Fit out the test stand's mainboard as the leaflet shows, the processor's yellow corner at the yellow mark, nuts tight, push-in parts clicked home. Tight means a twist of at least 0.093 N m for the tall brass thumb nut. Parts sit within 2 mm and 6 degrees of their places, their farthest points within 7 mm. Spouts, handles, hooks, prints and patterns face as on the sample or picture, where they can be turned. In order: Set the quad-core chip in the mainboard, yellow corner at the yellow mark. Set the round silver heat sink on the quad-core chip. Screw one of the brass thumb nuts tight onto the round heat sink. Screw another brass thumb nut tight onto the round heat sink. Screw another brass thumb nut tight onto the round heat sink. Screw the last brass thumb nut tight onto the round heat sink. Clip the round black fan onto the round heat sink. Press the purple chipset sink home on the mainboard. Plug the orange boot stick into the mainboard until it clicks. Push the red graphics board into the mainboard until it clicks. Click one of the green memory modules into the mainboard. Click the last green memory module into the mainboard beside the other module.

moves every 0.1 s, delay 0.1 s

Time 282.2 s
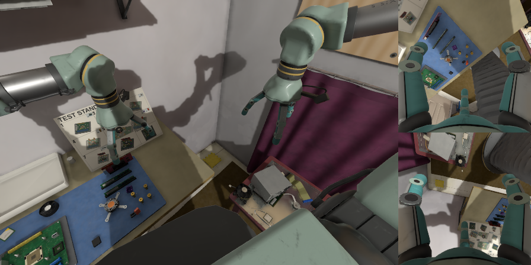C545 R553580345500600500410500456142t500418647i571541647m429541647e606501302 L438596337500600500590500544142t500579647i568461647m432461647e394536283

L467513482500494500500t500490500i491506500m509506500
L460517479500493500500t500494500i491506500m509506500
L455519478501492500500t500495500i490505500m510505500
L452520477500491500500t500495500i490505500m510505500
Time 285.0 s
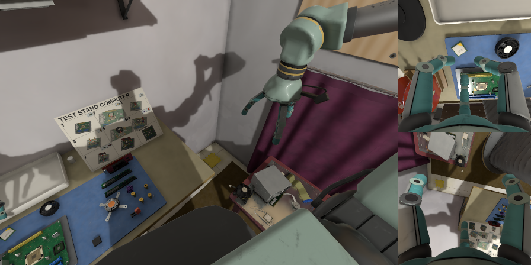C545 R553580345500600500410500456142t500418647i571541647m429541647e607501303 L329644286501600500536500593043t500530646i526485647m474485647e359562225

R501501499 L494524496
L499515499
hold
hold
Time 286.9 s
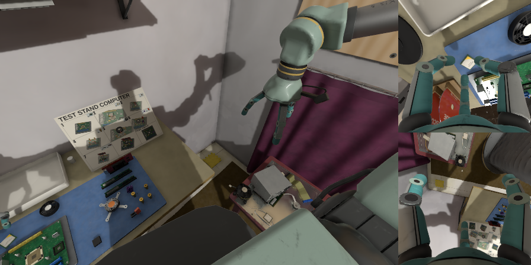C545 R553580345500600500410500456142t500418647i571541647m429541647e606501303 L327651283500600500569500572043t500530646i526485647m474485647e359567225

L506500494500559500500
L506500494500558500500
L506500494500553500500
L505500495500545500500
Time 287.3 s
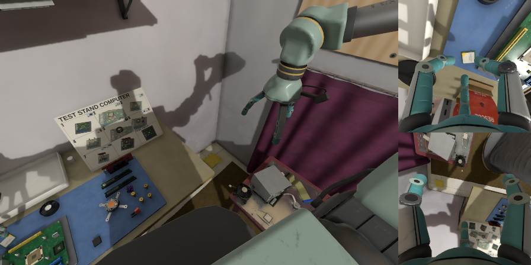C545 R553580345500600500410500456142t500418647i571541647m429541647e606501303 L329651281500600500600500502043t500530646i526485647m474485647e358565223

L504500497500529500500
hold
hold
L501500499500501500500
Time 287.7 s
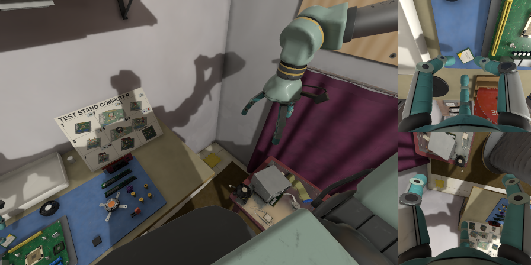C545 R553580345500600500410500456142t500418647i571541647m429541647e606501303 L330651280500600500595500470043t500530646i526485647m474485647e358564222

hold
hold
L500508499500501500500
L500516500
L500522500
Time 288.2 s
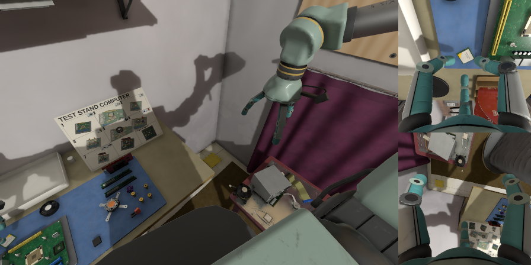C545 R553580345500600500410500456142t500418647i571541647m429541647e606501303 L330652280500600500595500469043t500530646i526485647m474485647e358564222

L500522499
L500518499
L501513499
L501508500
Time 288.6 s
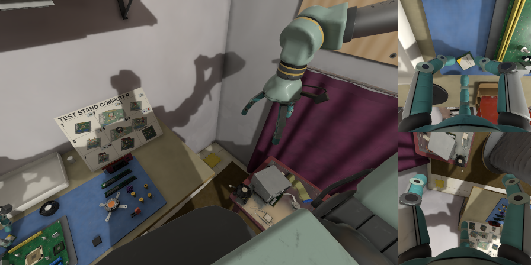C545 R553580345500600500410500456142t500418647i571541647m429541647e606501303 L330659280500600500595500469043t500530646i526485647m474485647e359568224

L501505499
L501503499
L501502499
hold
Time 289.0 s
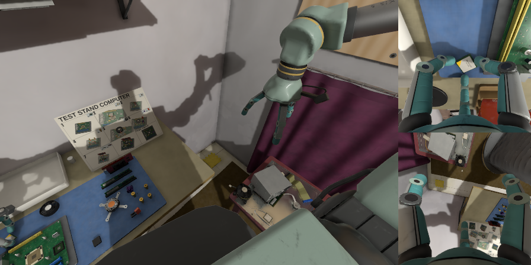C545 R553580345500600500410500456142t500418647i571541647m429541647e606501303 L330661280500600500595500469043t500530646i526485647m474485647e359570225

hold
Lt500497500i497502500m503502500
Lt500489500i495503500m505503500
Lt500490500
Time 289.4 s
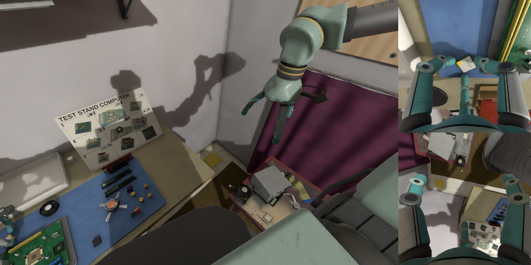C545 R553580345500600500410500456142t500418647i571541647m429541647e606501303 L330661280500600500595500469041t500528646i525486647m475486647e359570225

Lt500495500i495503500m505503500
Lt500498500i495503500m506503500
hold
Lt500498499i496502498m505502498
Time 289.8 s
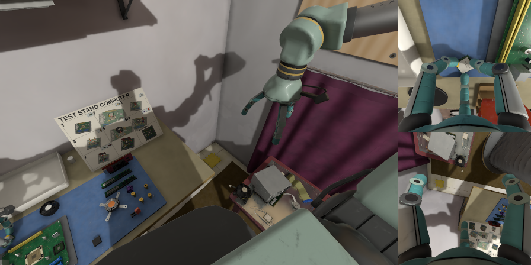C545 R553580345500600500410500456142t500418647i571541647m429541647e606501303 L330660280499600500595501469029t500520647i520489647m478487648e359570225

Lt500493497i490505495m511506495
Lt500489495i484508492m517509491
Lt500489495i482508491m519510490
hold
hold
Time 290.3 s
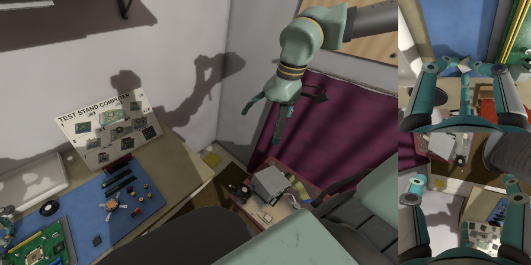C545 R553580345500600500410500456142t500418647i571541647m429541647e606501303 L330661280500600500595500469025t500515645i520491647m478488647e359570225

L501496499
L501490499m519508491
L500481499
L500474499
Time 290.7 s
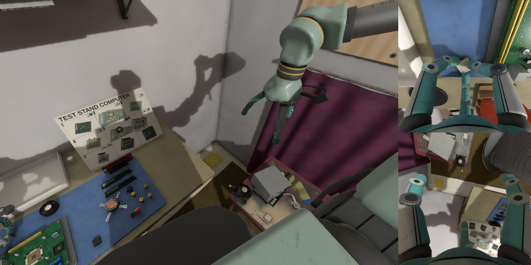C545 R553580345500600500410500456142t500418647i571541647m429541647e606501303 L330659280500600500595500468023t500514644i520492647m478490647e359569224

L501466499500497500500
L502462498500491500500
L508466496500477500500
L516475494500463500500
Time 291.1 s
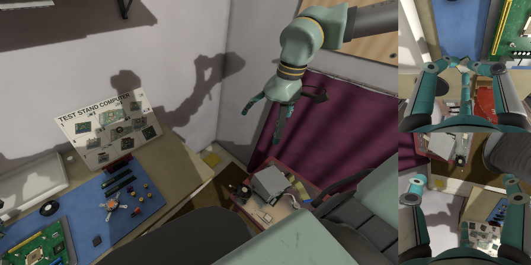C545 R553580345500600500410500456142t500418647i571541647m429541647e606501303 L330649280500600500596500472023t500514644i520492647m478490647e358563221

L524485491500450500500
L529491489500442500500
L533495488500438500500
L534498487500437499500
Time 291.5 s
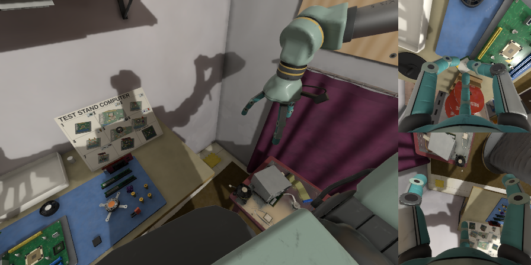C545 R553580345500600500410500456142t500418647i571541647m429541647e606501303 L337642278499600500597500523023t500514644i520492647m478490647e357560214

L534500488500437500500
L534501487500437500500
L534501488500437500500
L535501487500437500500e501501486
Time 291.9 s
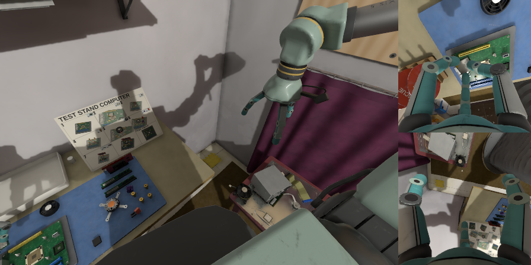C545 R553580345500600500410500456142t500418647i571541647m429541647e606501303 L348641274500600500556500583023t500514644i520492647m478490647e357561207

L534502487500437500500e501501489
L534505487500437500500e501502491
L530510489500441499500e501506494
L524514491500447499500e501508498
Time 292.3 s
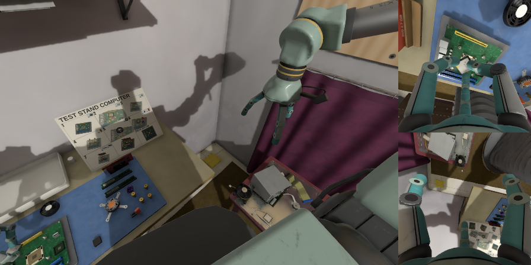C545 R553580345500600500410500456142t500418647i571541647m429541647e606501303 L359642270500600500494500600023t500514644i520492647m478490647e358562203

L516520494500460500500e501509502
L508524497500474500500
L504525499
L501522499500495500500
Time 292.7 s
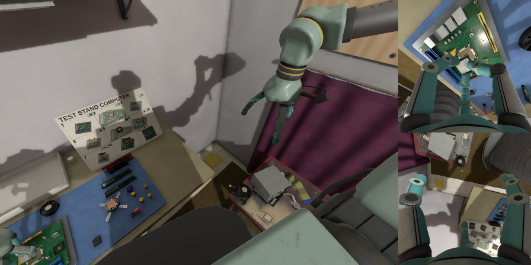C545 R553580345500600500410500457142t500418647i571541647m429541647e606501303 L366648268500600500438500578023t500514644i520492647m478490647e358565202

L501514499
hold
hold
hold
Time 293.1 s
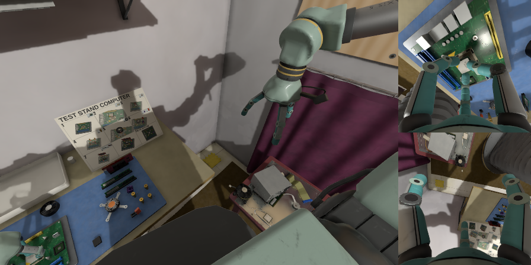C545 R553580345500600500410500456142t500418647i571541647m429541647e606501303 L367654267500600499434501576023t500514644i520492647m478490647e358567204

L500501499
L498501501500501498500
L496501502499502495500
L495501504498503494500
L496502503499502495500
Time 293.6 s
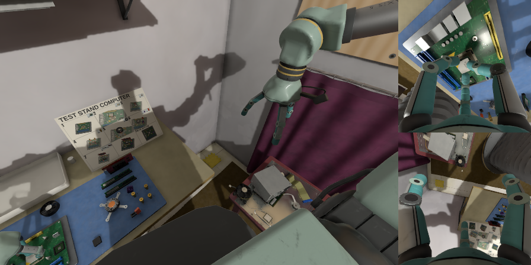C545 R553580345500600500410500456142t500418647i571541647m429541647e606501303 L366654268502600499435502576023t500514644i520492647m478490647e358568204

L498503501
L500505500
L501506499
L501507499
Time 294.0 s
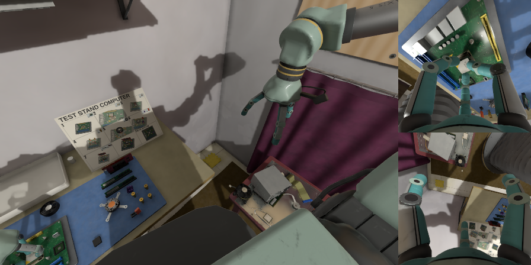C545 R553580345500600500410500456142t500418647i571541647m429541647e606501303 L365654268507600498437506577023t500514644i520492647m478490647e358568205

L500507499
L500508500
L501501499
L501500499
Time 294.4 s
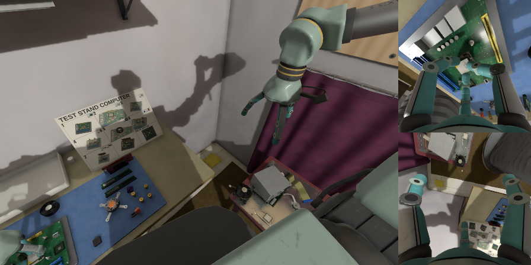C545 R553580345500600500410500456142t500418647i571541647m429541647e606501303 L365656269507600498437506577022t500512643i520493646m478491646e358569206

hold
hold
hold
hold
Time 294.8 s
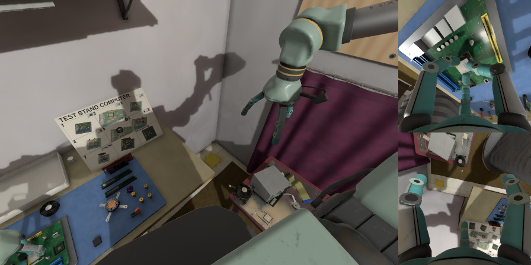C545 R553580345500600500410500456142t500418647i571541647m429541647e606501303 L365656269507600498437506577022t500513644i520493646m478491646e358569206

hold
Lt500497498i485505493m516505493
Lt500505501i493500497m508501497
Lt500513503i502495500m500496500
Lt500515503i505493500m497495500
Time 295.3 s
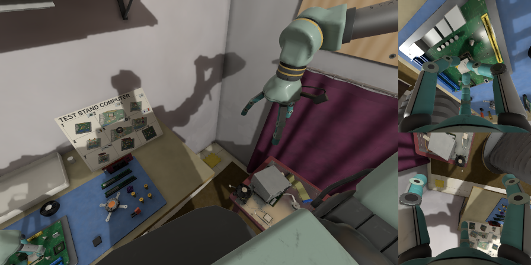C545 R553580345500600500410500456142t500418647i571541647m429541647e606501303 L365656269507600498437506577024t500515644i520493646m478492646e358569206

Li505493501m496494501
Li505494501
Lm499498500
Li503497500
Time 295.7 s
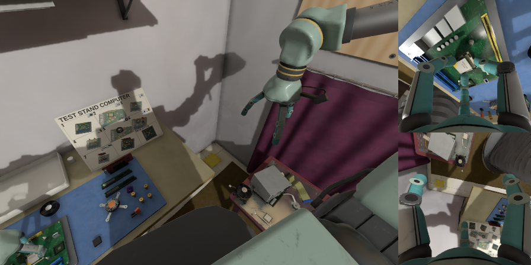C545 R553580345500600500410500456142t500418647i571541647m429541647e606501303 L365656269507600498437506577041t500528647i524485647m475486647e358569206

L501498499501500502500i501500500
L501494499502500506500i499501500m500501500
L501487499502500507500i498502500
L501480499
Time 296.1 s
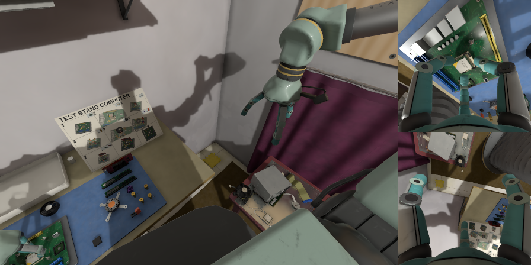C545 R553580345500600500410500456142t500418647i571541647m429541647e606501303 L365655269503600499437503577042t500528647i525485647m475486646e358568205

L501475499
L501473499500500501500
L501479499
hold
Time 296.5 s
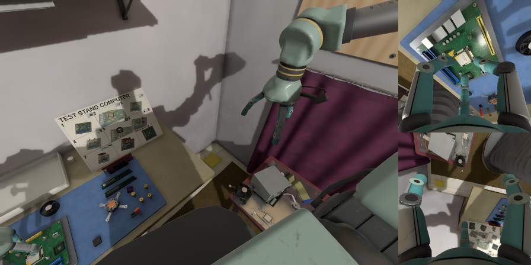C545 R553580345500600500410500456142t500418647i571541647m429541647e606501303 L365646269500600500437500577040t500528647i524486647m475486646e358565203

L500496499
hold
hold
hold
L511504488500498500500t500495500i496503500m504502500
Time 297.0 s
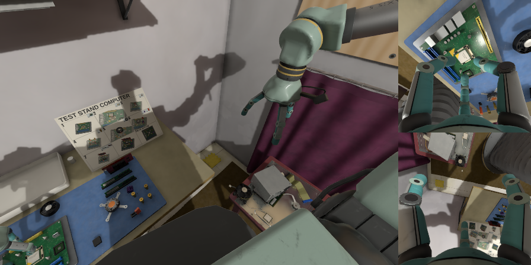C545 R553580345500600500410500456142t500418647i571541647m429541647e606501303 L365644269500600500437500577040t500528647i524486647m475486646e358564202

L520507478500497500500t500488500i490506500m510505500
L521511476t500488500i489506500m510506500
L514513483t500488500i489506500m511506500
L508515491t500498499i497502498m503502499
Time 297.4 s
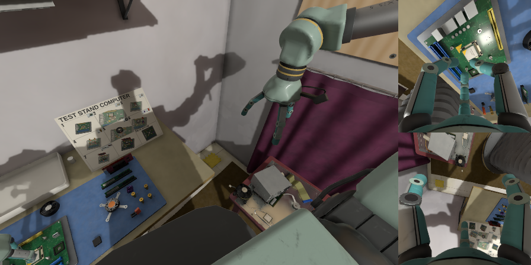C545 R553580345500600500410500456142t500418647i571541647m429541647e606501303 L369646264500600500435500576026t500520647i518489647m481489647e358564198

L505516495t500494497i492505495m508505496
L504516497t500499500i499501500m501501500
L502514497t500495499i494504498m506503498
L501512498t500492497i490506495m510505495
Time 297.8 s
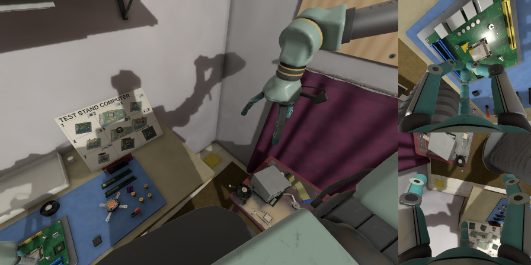C545 R553580345500600500410500456142t500418647i571541647m429541647e606501304 L372651261500600500435500576006t500512645i509495644m490495645e359566198

L501511498t500499501i500500501m500500501
L501510499t500500501i500500501m501500500
L501508499
L500507500i499500500m501500500
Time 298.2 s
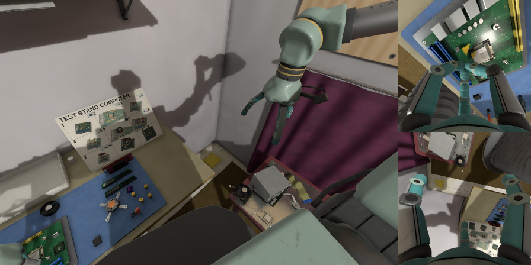C545 R553580345500600500410500456142t500418647i571541647m429541647e606501303 L372654261500600500435500576001t500509646i507496645m492496645e359567198

L500505500t500501501i502499502m498499502
L499504500
L499502501
L499501501
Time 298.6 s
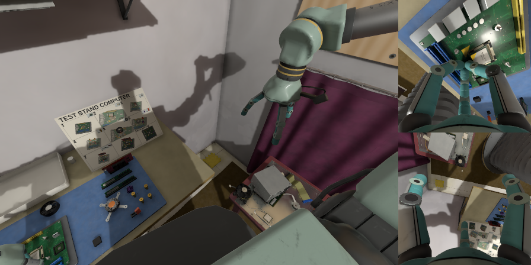C545 R553580345500600500410500456142t500418647i571541647m429541647e606501303 L372657261500600500435500576004t500510647i509495647m491495646e359568199

L499501502
L499500502
L498500502
L498500502
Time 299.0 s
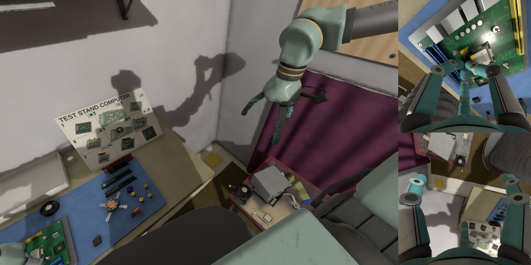C545 R553580345500600500410500456142t500418647i571541647m429541647e606501303 L371657262500600500435500576005t500510647i509495647m491495647e359568200

hold
hold
L500500500
L500497499t500501500
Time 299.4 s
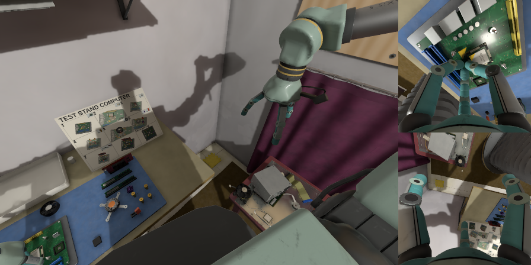C545 R553580345500600500410500456142t500418647i571541647m429541647e606501303 L371657262500600500435500576005t500510647i509495647m491495647e359568200

L501493499
L502485502
L503478508
L505473515
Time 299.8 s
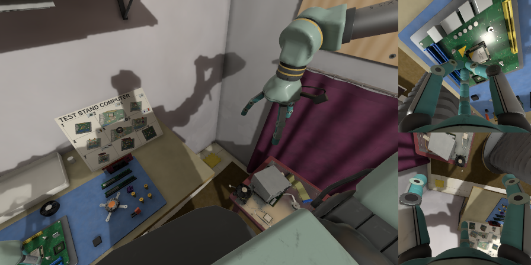C545 R553580345500600500410500456142t500418647i571541647m429541647e606501303 L371653263500600500435500576005t500511647i509495647m491495647e359567199

L506473519
L505482515
L503491508
hold
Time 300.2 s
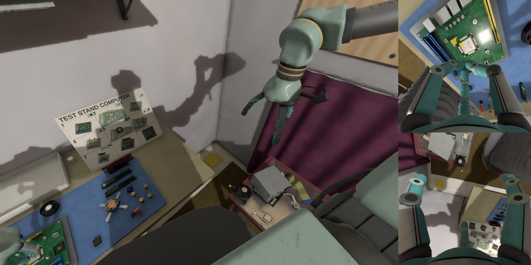C545 R553580345500600500410500456142t500418647i571541647m429541647e606501303 L372645268500600500435500576005t500511647i509495647m491495647e358566203

hold
hold
hold
L505498504t500508500i507496500m493496500
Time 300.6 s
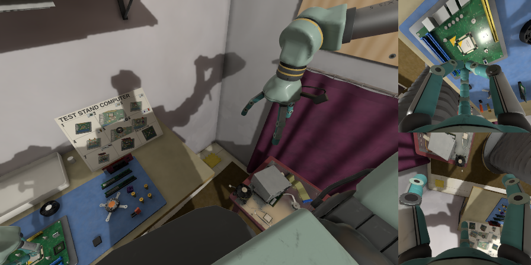C545 R553580345500600500410500456142t500418647i571541647m429541647e606501303 L373645269500600500435500576005t500511647i509495647m491495647e358565203

L511495510t500517500i514491500m486492500
L519494518t500523500i521488500m480488500e499500523
L525495524t500522500i520488500m480488500e499500530
L531497531500499500500
